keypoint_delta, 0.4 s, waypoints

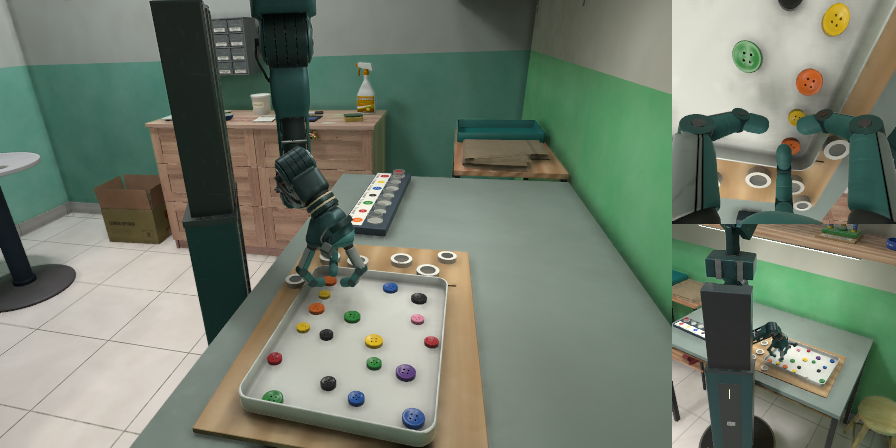R -25 462 748, 0 100 0, -84 0 54, 35, tips 0 -28 137, 21 12 137, -21 12 137. Base. Camera 509, -2 41 91, 100 4 0

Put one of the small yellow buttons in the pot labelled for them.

R483500501500500516503500484t500504499i496498499m504498499 B500500500
